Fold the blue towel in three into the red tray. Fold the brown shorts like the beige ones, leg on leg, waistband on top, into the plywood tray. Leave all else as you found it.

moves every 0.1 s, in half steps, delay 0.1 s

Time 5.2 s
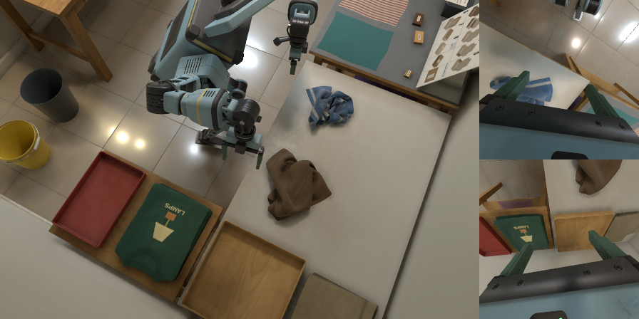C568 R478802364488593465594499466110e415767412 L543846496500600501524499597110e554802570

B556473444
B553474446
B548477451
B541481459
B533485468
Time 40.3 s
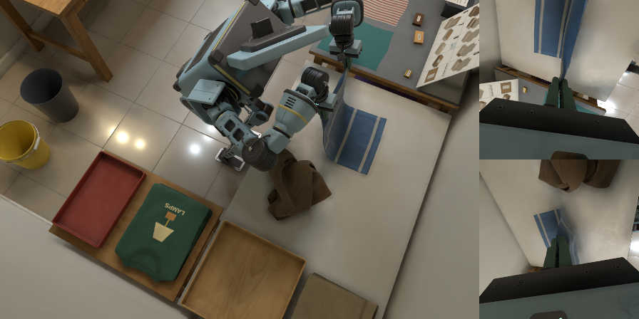C568 R556819420526596487416529545003e496794372 L586819476525596487415528545005e593794553

R454540524511500519500e492506493 L454542524511500519500e502508508
R454540524511500519500e483496493 L454540524510500520500e496496515
R452540525511500519500e489502492 L453540527510500520500e498502514
R452540525510500520500e499514494 L453540527511500519500
R454540524510500520500e501518493 L454540524511500519500
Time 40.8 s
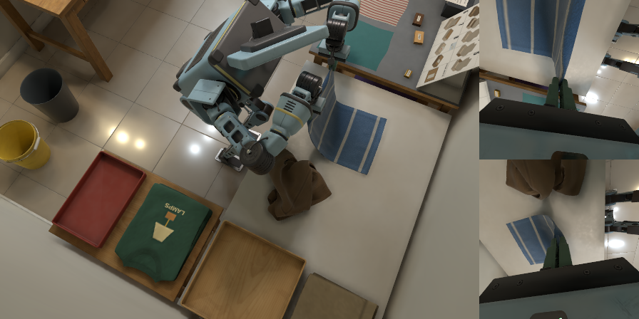C568 R543830427509600496412510547003e494796370 L572831483508600496412509547005e593796556

R457536521510500517500e499518494 L458536523509500518500
R460532519510500515500e499518494 L461532521508500516500
R468526516506500513500e500514496 L470526517506500513500
R478518510504500509500 L478518510504500509500
R490508507503500505500 L489508505
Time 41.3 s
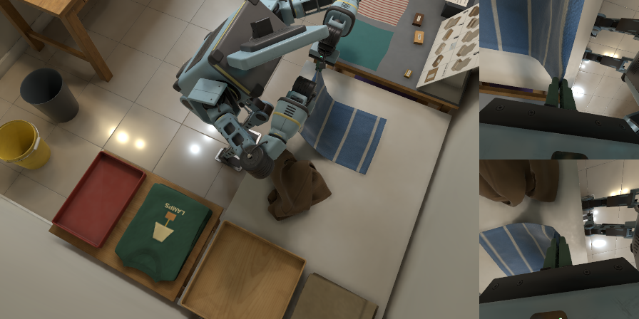C568 R532839433495600503412494547003e493801368 L562839489494600503412493547005e594800557

L496502502
R500500500
hold
L500500500503500501500
R500500500501500502500
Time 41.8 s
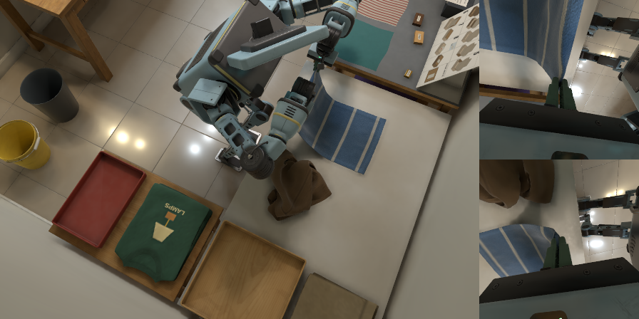C568 R532840433493600504412492547003e493801368 L561840489493600504412492547005e595800556

L500500500500500500500
hold
hold
hold
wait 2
R500510500 L496510502501500502500
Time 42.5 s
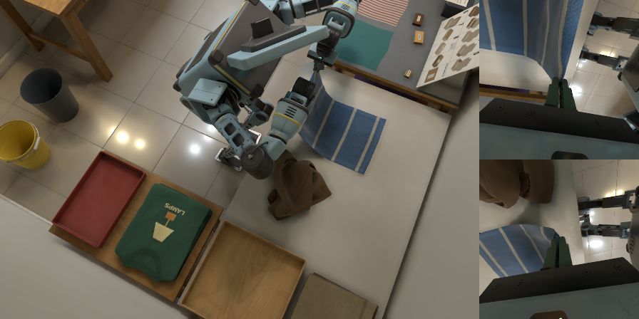C568 R532840433493600504412492547003e494801368 L561840489493600504412492547005e595800556

R497522499504500503500 L495522503
R498534496504500505500 L493534503502500504500
R498540496503500505500 L490540503503500505500
R501540497503500505500 L494540501503500505500
R503536496503500507500 L500536500503500507500
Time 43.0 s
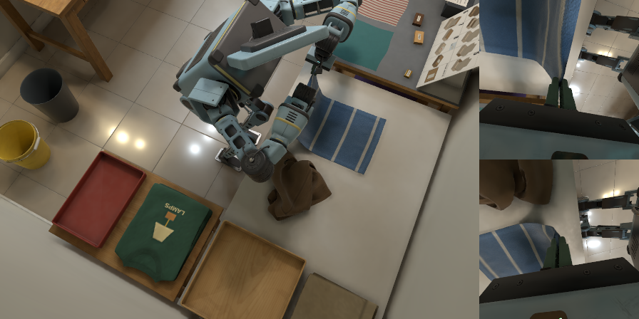C568 R531849433489599506412488546003e494807367 L559849490489599506412488546005e596806556

R514530491504500509500 L513530494504500509500
R528522484505500511500 L526522485507500510500e505516491
R539518479506500513500 L539518479508500512500e504512489
R544518476506500513500e516514506 L544518476506500513500
R542520477505500511500 L542520477505500511500
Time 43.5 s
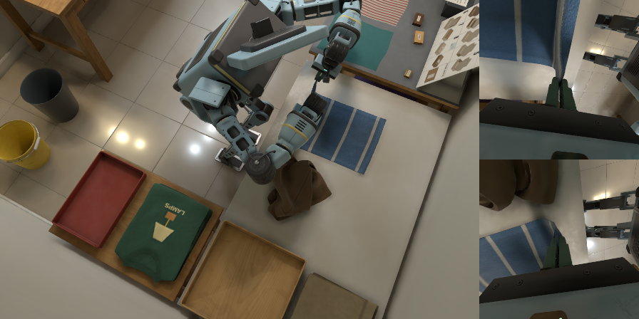C568 R539856428479597511414476545003e498812367 L567856486479597512414476545005e597811553

R539520479504500509500 L539520479503500507500
R535524481503500507500 L538524482503500507500
R535526481503500507500 L538524482503500507500
R535528481503500507500 L535526481505500506500
R533526482503500507500 L533528482505500506500
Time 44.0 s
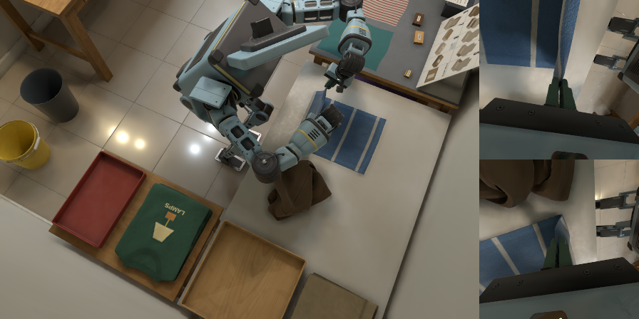C568 R550862423471595515416468544003e503817370 L577862480471595516416467544005e598816548

R532528483503500507500 L533528482503500507500
R530530483503500507500 L532530483503500507500
R530532483503500505500 L531532485503500505500
R529534486502500504500e518512514 L527534487502502504500
R525536488502500504500e518512514 L525536488502500504500
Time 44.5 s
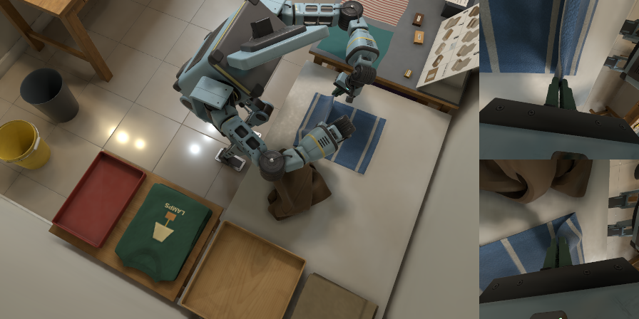C568 R558870419466592518418462543003e507822373 L585870476466592518418461543005e598821543

R524538486502500504500e515516513 L524538486502500504500
R523540487502500504500 L523538487
R519534489502500504500 L520536490501500502500
R513528494 L514528493
R509520496 L509518496501500502500
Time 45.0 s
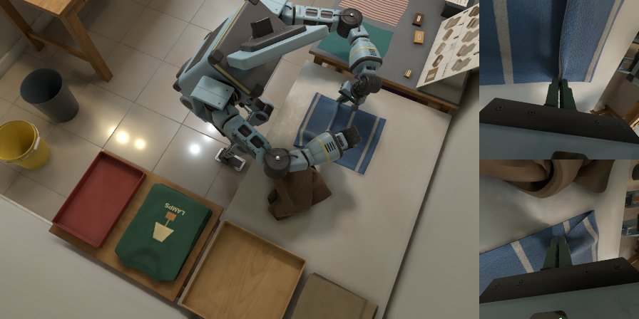C568 R564880415463591519420458543003e512827377 L592880473463591519420458543005e597827537

L504510498
L502504499
hold
hold
R500500500501500502533 L500500500500500500531
hold
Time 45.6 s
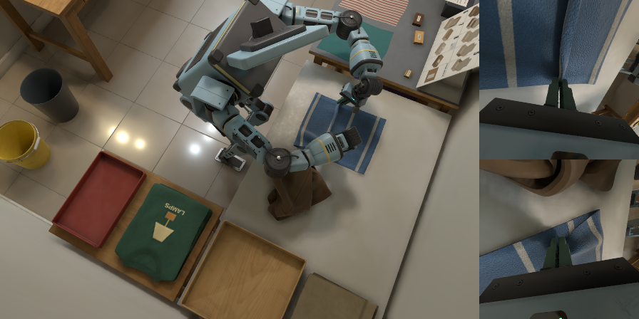C568 R565882415463591519419459543003e513828377 L592882472463591520420458543005e597828537

hold
R500500500
hold
hold
hold
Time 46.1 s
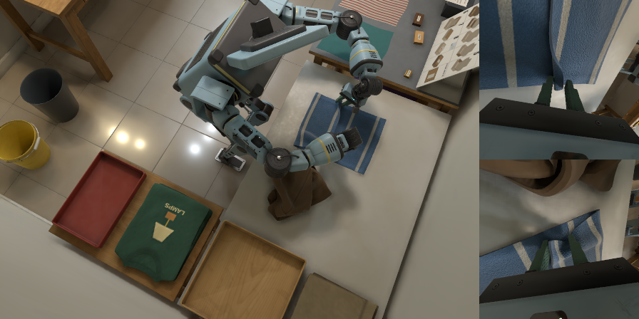C568 R565882415463591520420458542036e513828378 L592882472463591520420458543036e597828537

hold
hold
hold
R505492497499500498500 L505492497499500498500
R513484494498500496503 L513484494498500496503
R521474488497500495500 L519474489498500496500
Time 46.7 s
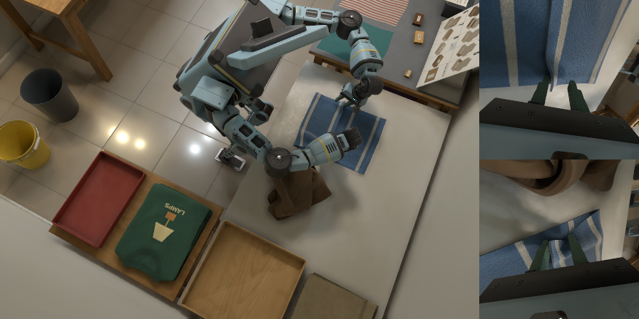C568 R566880414464591519419459543038e513827378 L594880472464591519419459543039e597827536

R528470484497500495503 L526468485497500495500
R534468483495500489500 L535468481495500489500
R540466481492500484500 L541468480492500484505
R541468478490500480500 L542470477490500480500
R542472477490500478505e502468504 L546470476489500477500
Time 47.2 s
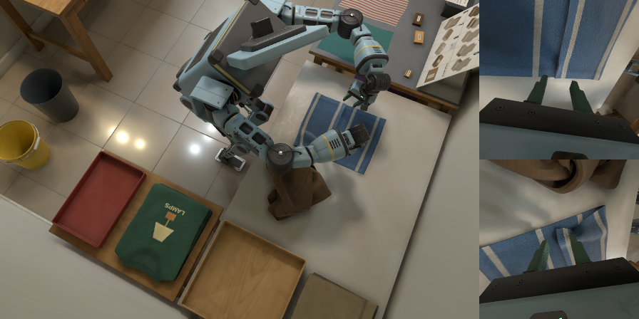C568 R575871409475596514415472545041e515821380 L603871466475596514415471545044e597821533

R542474477489500477500e501470502 L548474475487500477500
R543474475487500477500 L549476477487500477505
R541478476488500479500 L549480477490500478500
R539480479490500478503 L545480478490500480500
R528488484492500484500 L534486483492500484500
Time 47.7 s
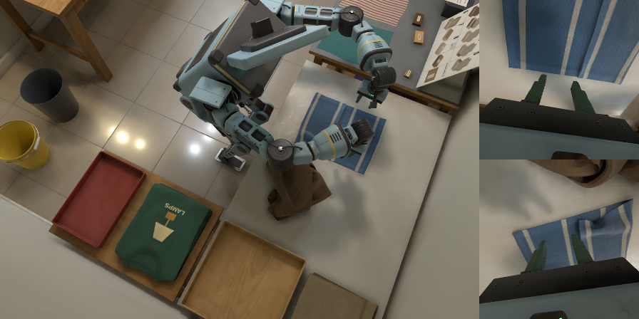C568 R587865403495600503412495547049e515816380 L616865460495600503412494547049e596816531

R519492489495500489500 L525492488495500489500
R511496495 L514496493497500495500
R504498498499500498500
hold
R500500500
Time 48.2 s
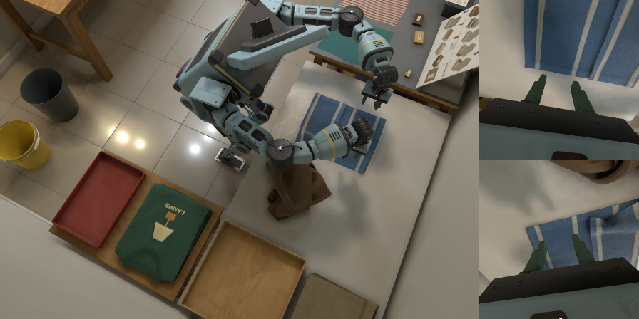C568 R589864401501600500412500547049e515815380 L620864458500600501412500547049e596815531

hold
hold
hold
R499502503
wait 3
R496502511502500499500
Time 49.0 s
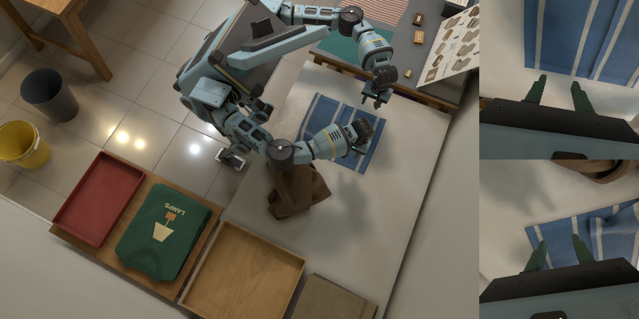C568 R589864401500600500412500547049e515815381 L620864458500600501412500547049e596815531

R492504524504500498494
R485508538505500497500
R481510547507500497495
R479516552509500496500
R478520555511500495495e487512486
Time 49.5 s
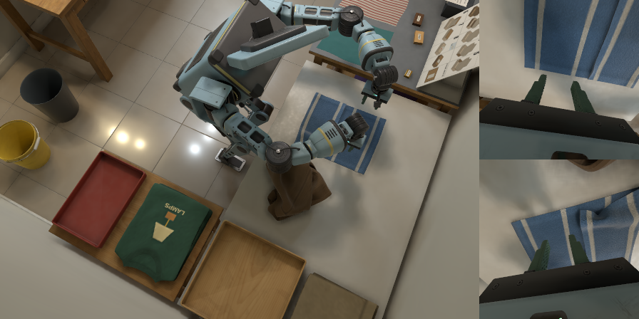C568 R585866412504600506412501547038e513818378 L620864458500600501412500547049e596815531

R474524552511500495500e487512486 Le499494503
R474524548511500495494e487516486
R473528546511500495500e484520485
R473530542511500495497
R473530540509500496500
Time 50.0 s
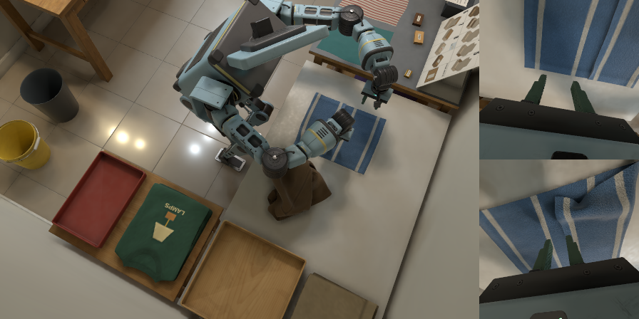C568 R578873426509598515412501547024e509822374 L620863458500600500412500547049e596814531

R470534534507500497500
R474536528
R476538523
R479530517
R487522511
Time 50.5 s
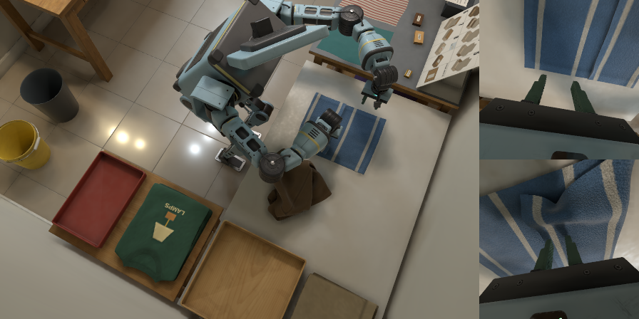C568 R572882433511598518412501547024e507827373 L620864458500600501412500547049e596814531

R494512505
R496504502500500500497
hold
hold
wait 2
R497502495
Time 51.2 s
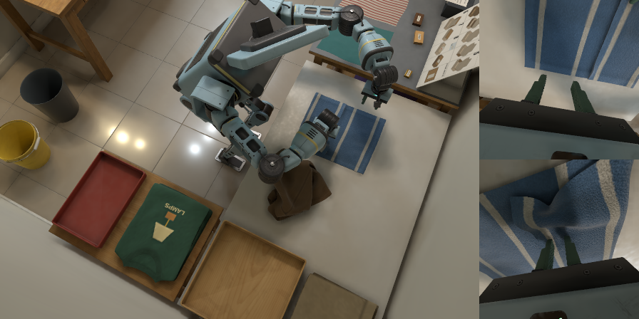C568 R570884434511598518412501547021e507829372 L620864458500600501412500547049e596814531

R495502489
R490502485
R486502480e482494486
R485504474
R484504472
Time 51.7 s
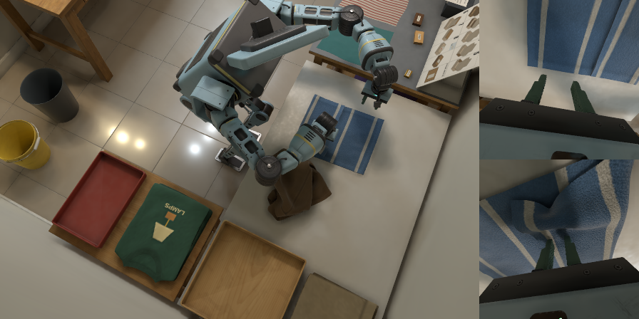C568 R568885429511598518412501547021e502828369 L620864458500600501412500547049e596814531

R484502472
R484502472
R486504471
R486504471
R484504472
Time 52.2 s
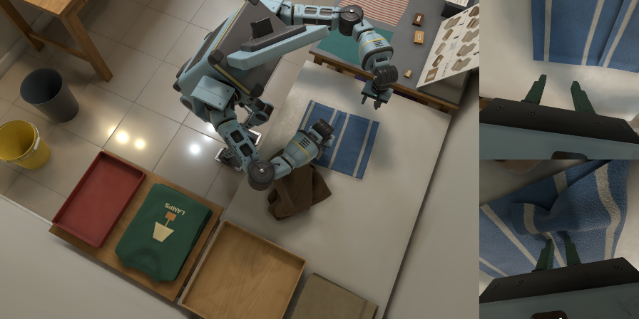C568 R564885422511598519412501547021e496829365 L620864458500600500412500547049e596814531

R484504472
R486504471
R487504473
R489504481
R492504488
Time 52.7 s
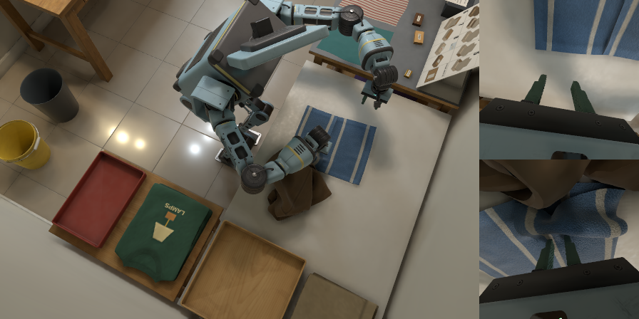C568 R560885415511598519412501547021e489829362 L620864458500600501412500547049e596814531

R497504493
hold
hold
hold
R505492493497500504503 L509504496
R514478489494500505508e516478506 L520510490
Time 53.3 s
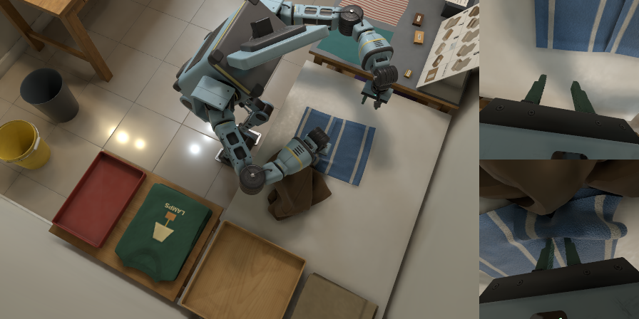C568 R560884414510598518412500547022e489828362 L621864458500600501412500547049e595814530

R525462483491500504500e528468513 L531516487
R534452479489500505504 L539518484
R541458476489500505500 L539520484
R545474474489500505503 L534522483
R549488472491500504500 L531520485
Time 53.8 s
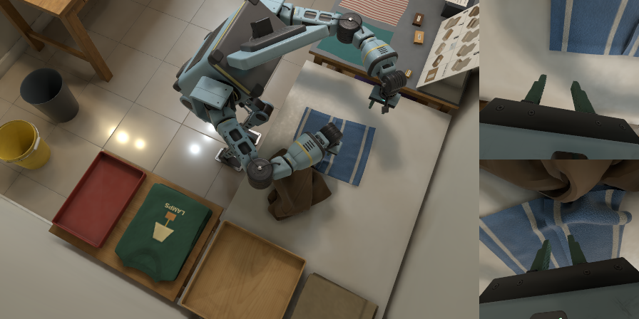C568 R568875408505599510412500547036e496822366 L629868454500600501412500547049e594817523

R553498472495500503503 L527518487
R556502473496500502500 L524516490
R559502474494500501500e539494530 L522516490
R563502474494500501500e542492535 L520516490
R565504473496500502505e547500542 L518516491
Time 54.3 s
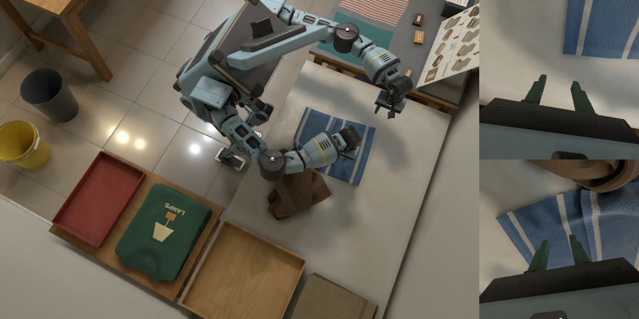C568 R585874400502600504412500547039e510820375 L636874451500600501412500547049e589821511

R567506472496500502500e553506550 L516514492
R569508473496500500500e557506559 L512512492
R564508476496500500500e555506564 L509512496
R558510478496500500503e554508571 L506510499
R549510481e551506573 L504508498
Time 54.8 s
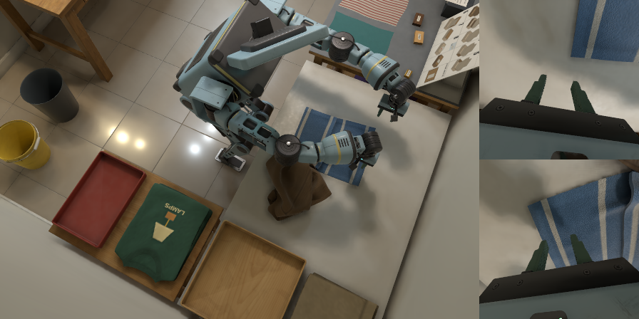C568 R603876393501600501412500547047e525822392 L639877450500600500412500547049e584823503

R540508485497500499500 L502504499
R524506490497500499500
hold
hold
hold
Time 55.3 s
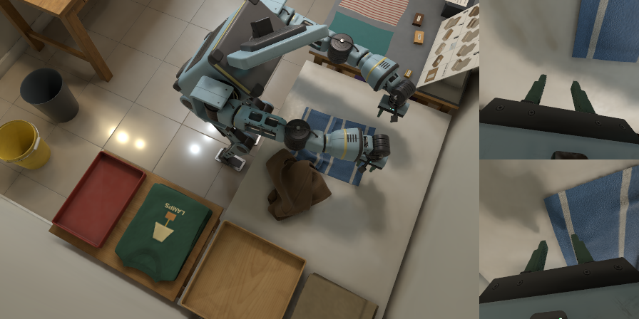C568 R608878391501600500412501547047e532823404 L640878449500600500412500547049e583823502

R501500497 L499500498
R496500491 L491500491500498500500
R490502480500498500500 L482502482500496500500
R484504468 L472504474500494500500
R480506463501498502500 L465506468500492500500
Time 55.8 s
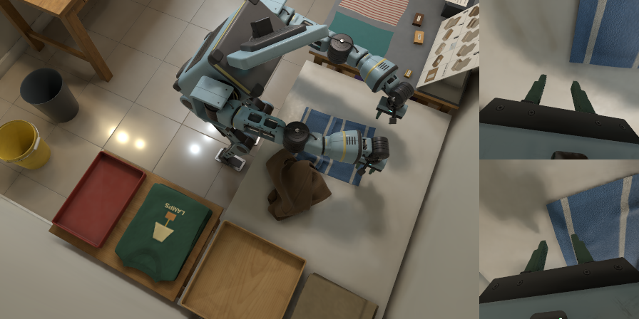C568 R607878387501600500411501546047e530823400 L636878446500600500410500544049e583823502

R479510461501496502500 L465510468500490500500
R483514464500496500500 L467514469498490501500
R485518469500496500500 L474518475498488501500
R490520478500496500500 L481520483500488500500
R495522489 L489522492500492500500
